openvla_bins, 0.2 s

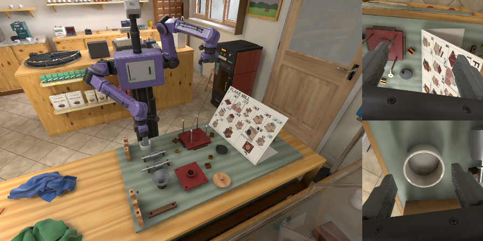R -216 110 1085, 1 81 59, 41 54 -74, 80. L 166 -291 1134, 1 81 59, 95 -19 25, 94. Base. Camera 816, -1 -81 -59

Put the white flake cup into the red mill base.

128 139 136 128 128 128 217 128 128 128 128 128 128 255 128 128 128
